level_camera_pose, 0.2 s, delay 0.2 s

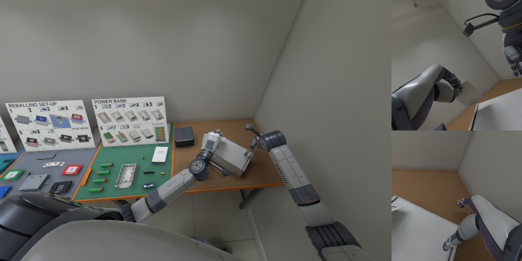R 302 588 434, -25 96 10, 60 7 79, 96, tips 15 -13 123, 24 105 125, 6 106 125, -10 40 66, -22 39 60. L 118 513 444, 34 55 76, -23 83 -51, 0, tips 15 -43 124, 23 -54 125, 8 -53 125, -10 -42 56, -22 -42 51. Base. Camera 692, 0 72 69, 100 0 0
R576647359475596510560507579096t500500500i500500500m500500500r500500500l500500500 L529628361534555576477583449000t500500500i500500500m500500500r500500500l500500500 B500500500

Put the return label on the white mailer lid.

Ri500501500 L547630355551553568468585457000t503482492i498509496m497511494l501500500
